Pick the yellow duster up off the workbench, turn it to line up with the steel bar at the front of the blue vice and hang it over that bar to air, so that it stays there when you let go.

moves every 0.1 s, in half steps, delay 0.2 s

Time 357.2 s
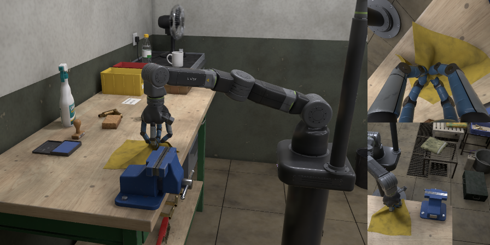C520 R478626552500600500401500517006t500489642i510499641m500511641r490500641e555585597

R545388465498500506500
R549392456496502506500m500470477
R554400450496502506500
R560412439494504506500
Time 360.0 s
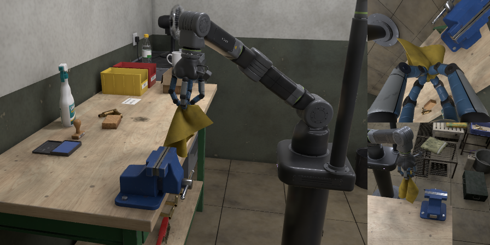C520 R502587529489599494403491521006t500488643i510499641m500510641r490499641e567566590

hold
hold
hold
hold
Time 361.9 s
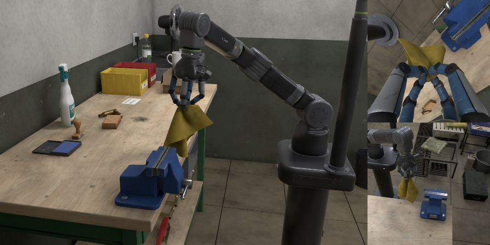C520 R502587529489599494403491521006t500488643i510499641m500510641r490499641e567566590

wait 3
R499510484498500500500
R497520466498500502500
R498532444496500504500
R497536432494500504500
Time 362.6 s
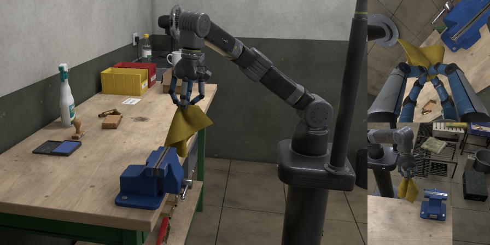C520 R501588527489599493403491521006t500488643i510499641m500510641r490499641e566567589

R496540422494500504500
R496544420494500504500
R498544420494500504500
R500542422494500504500
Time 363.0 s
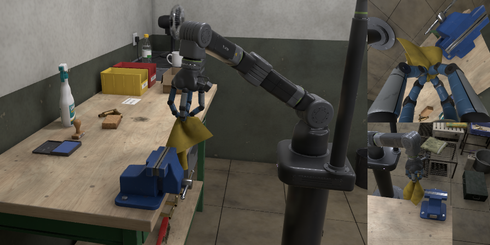C520 R501595514486599491403489521006t500488643i510499641m500510641r490499641e566570582

R506542425494500504500
R513540431
R517540439
R522538442498500500500
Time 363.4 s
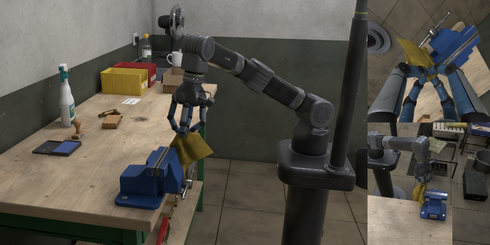C520 R502602501484598488403487522006t500488643i510499641m500510641r490499641e566574575

R524538446
R526538450496498498500
R531540454
R533544457
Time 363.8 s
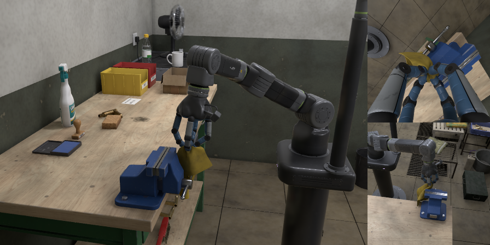C520 R506609492484598487403487522006t500488643i510499641m500510641r490499641e566577570

R535546461
R534548465498500498500
R532548470
R528548474
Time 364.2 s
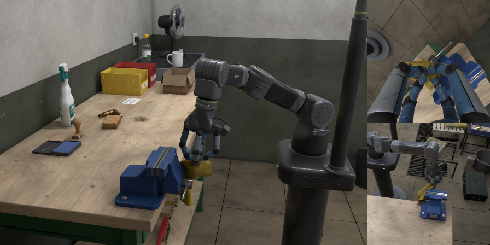C520 R511616485485598486403488521006t500488643i510499641m500510641r490499641e565578570

R524542478
R517536483
R511522489
hold
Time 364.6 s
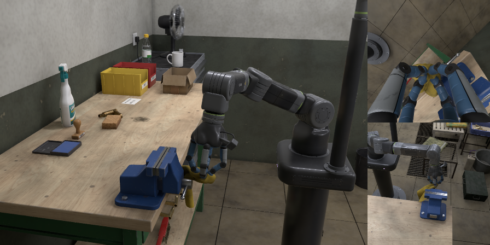C520 R516624481485598485403489521006t500488643i510499641m500510641r490499641e564580571

hold
hold
hold
hold
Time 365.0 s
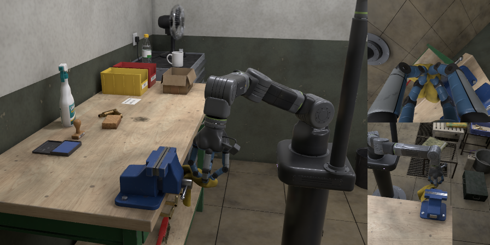C520 R516625480486598485403489521006t500488643i510499641m500510641r490499641e564581571

hold
hold
hold
hold
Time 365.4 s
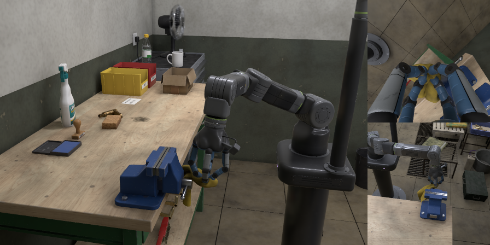C520 R516625480486598485403489521006t500488643i510499641m500510641r490499641e564581571

Rt500520486i472501479m500472479r527501479
Rt500512493i483501490m500482490r517501490
R502498500t500495501i504501501m500503501r497501501
R504490500t500482504i520501505m500519505r481501505
